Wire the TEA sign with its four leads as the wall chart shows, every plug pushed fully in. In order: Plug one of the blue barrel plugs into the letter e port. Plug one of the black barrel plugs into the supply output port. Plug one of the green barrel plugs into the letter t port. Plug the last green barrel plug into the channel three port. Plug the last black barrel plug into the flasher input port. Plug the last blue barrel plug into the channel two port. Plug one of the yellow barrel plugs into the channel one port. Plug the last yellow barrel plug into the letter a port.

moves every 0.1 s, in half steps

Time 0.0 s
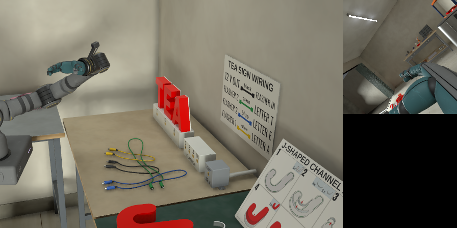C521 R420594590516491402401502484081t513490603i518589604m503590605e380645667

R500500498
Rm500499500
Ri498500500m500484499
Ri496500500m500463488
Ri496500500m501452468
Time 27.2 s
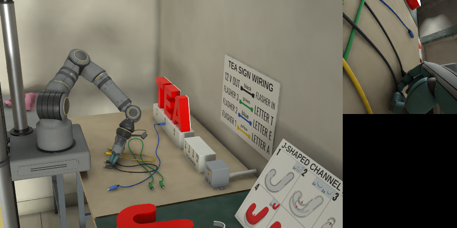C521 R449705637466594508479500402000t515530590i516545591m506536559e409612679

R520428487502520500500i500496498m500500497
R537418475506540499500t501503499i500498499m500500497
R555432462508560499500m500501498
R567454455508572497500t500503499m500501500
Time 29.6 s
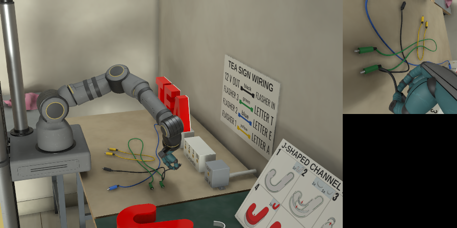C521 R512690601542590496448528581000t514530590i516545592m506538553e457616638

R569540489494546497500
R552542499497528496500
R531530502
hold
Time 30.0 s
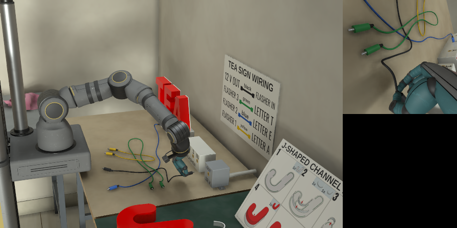C521 R521696599542590486466530589000t514530590i516545592m506538553e459621635

Rt501503499i501497499
Ri500498499m500499501
Rm500499502
Rm500499503
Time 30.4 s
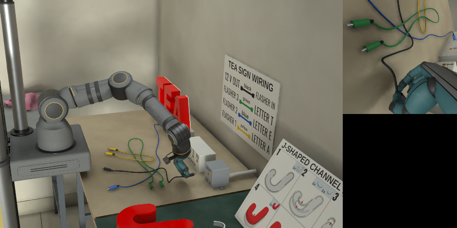C521 R521697599542590485467530589000t514530590i516545592m506537554e459621635

hold
R502500500
R516498498498506500500
R532496498498512502500
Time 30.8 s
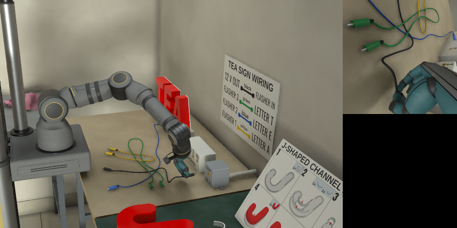C521 R522697599542589485467531589000t515530590i516545592m506537556e459621635

R548494498498516502500
R556494497498518502500
R555494501498514500500
R545496502498510500500
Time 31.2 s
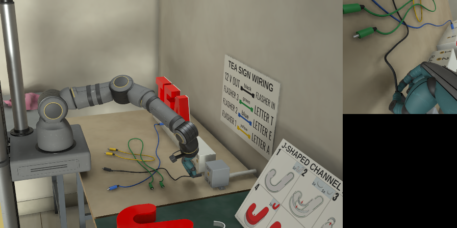C521 R529696599539590481474531591000t515530590i516545592m506537556e461624631

R533498506500506500500
R525498507
R519500508500500500500
R517500508500496500500
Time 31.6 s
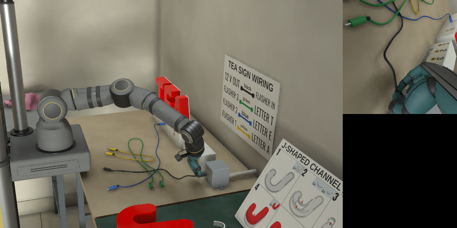C521 R533696599538590479476531592000t515530590i516545592m506537556e462626628

R517500510500494498500
R517498510500492498500i501496498
R518498512502492498500t500504498m500500499
R520498511i501495498
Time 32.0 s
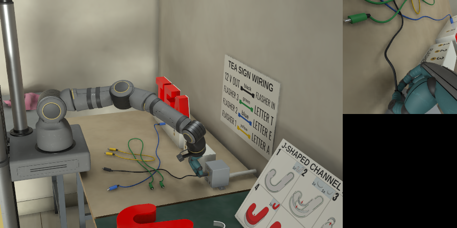C521 R535696600539590480473532591000t516530590i516545591m506537556e462627627

R515502508500496500500t499505498m500500498
hold
Rm500501498
hold
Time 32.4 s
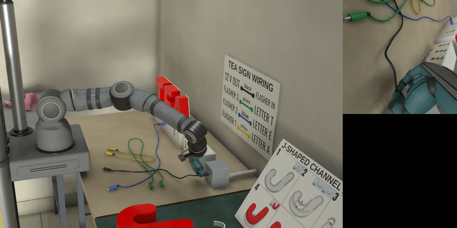C521 R535696600539590481472531591000t516530590i516545591m506537554e462628626

hold
R509500507t499505498i500496498
R505500505t499501499i500502499m500499503
R501500506t499496500i499508500m500498506
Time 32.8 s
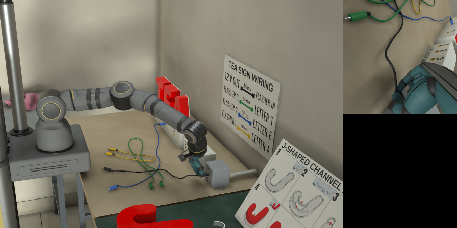C521 R535696600539590481472531591000t516530590i516545591m506538553e462628626

R497500504t499494501i499510501m500500506
R493498505i498510502m500500505
R486494500t498496501i499505501m500500504
R479476495t498497500
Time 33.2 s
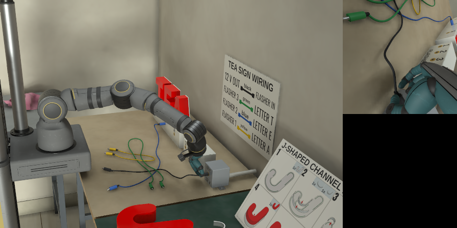C521 R535696601540590481472532591009t515524591i515555592m506537561e462627628

R473458492502504500500t499499500
R458442489504518501500t500501500e485456536
R444438487508536503500e476444546
R436446488510554503500
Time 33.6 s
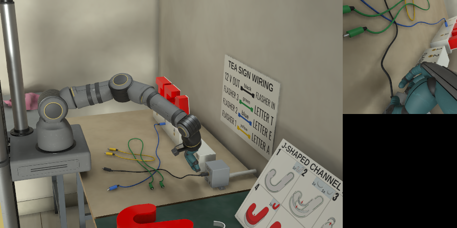C521 R529689599538590480478530593010t514524591i515555592m506536562e460621632

R436460490514568502500
R439478494514574500500
R443488498516578500500
R447496499516578498500
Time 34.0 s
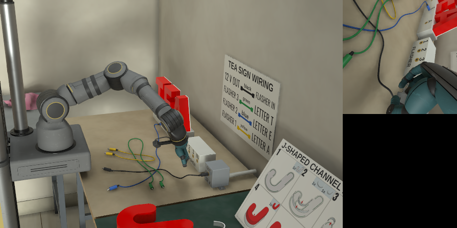C521 R520684598530592474513523596009t514524591i515555592m506536562e455612640

R449500499516578496500
R451504498515578494500e462470547
R451504498513578494500
R451506498513578492500
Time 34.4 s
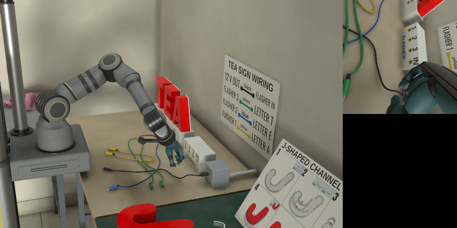C521 R512685598521593471551514585009t514524591i515555592m506536562e449607647

R451506496511578490500
R451510498511578488500
R453516498509576489500e453484545
R455524498509570489500e459494544
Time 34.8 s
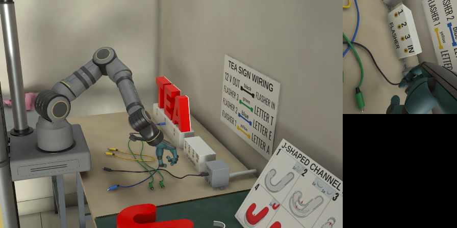C521 R504686598514594469581506558009t514524591i515555592m506536562e442602653

R461530497507562489500
R471536498505544491500
R482538498501528496500
R492530499500514498500
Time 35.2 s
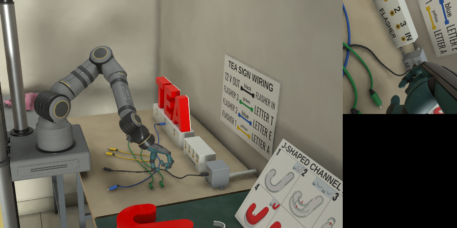C521 R499691598511594469594500534009t514524591i515555592m506536562e439603658

hold
R500508498
hold
hold
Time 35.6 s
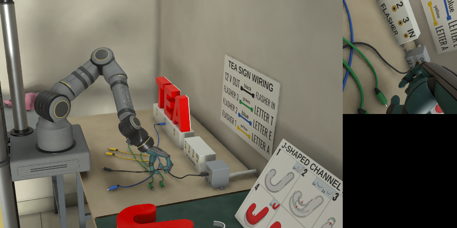C521 R499693598510594468595500531009t514524591i515555592m506536562e439605659

hold
R500508502
R499520504498500498500
R497534508
R497544508496502499500
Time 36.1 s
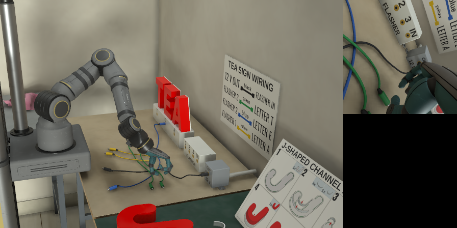C521 R499695598511594468595500531009t514524591i515555592m506536562e440606660

R497548508e512542517
R499548504
R500540502
R500530500
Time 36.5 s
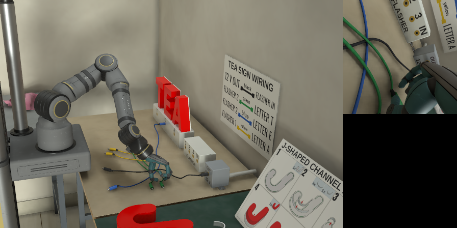C521 R498702599510594466595500530009t514524591i515555592m506536562e442612662

R500518500
hold
R500504500
Rt500502500i500497500
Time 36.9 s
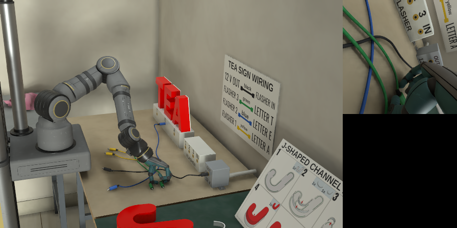C521 R498705599511594467595500530009t514524591i515555592m506536562e443614662

Rt500504500i500495500
hold
Ri500495500
Rt500502500i500495500
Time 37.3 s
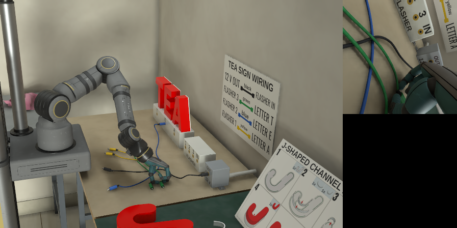C521 R498705599511594467595500530004t514527591i515551591m506536562e443614662

hold
Rt500502500i500495501
Rt500503500i500495500
Rt500498500
